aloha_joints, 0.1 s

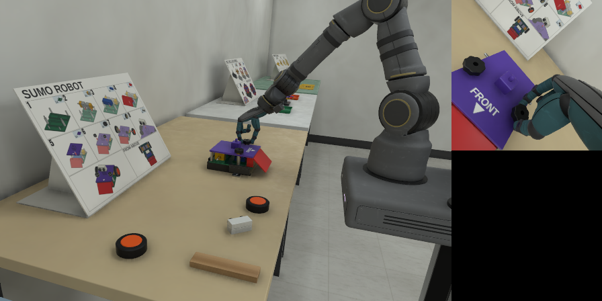R joints 39 17 17 123 55 13 -78, 473 -115 80, 0 0 -100, 100 4 0, 10, tips 9 23 104, 18 54 105, 6 37 54. Torso joints 498. Base. Camera 263 868 378, 26 -91 -32, -96 -29 5
[0.681, 0.296, 0.297, 2.143, 0.964, 0.224, -1.357, 0.12, 0.009, 0.023, 0.104, 0.018, 0.054, 0.105, 0.006, 0.037, 0.054, 0.498, 0.000, 0.000, 0.000]

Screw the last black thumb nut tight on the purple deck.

[0.410, 0.255, 0.082, 2.188, 0.870, 0.098, -1.004, 0.00, 0.020, 0.050, 0.093, 0.017, 0.030, 0.095, 0.006, 0.037, 0.054, 0.498, 0.000, 0.000, 0.000]
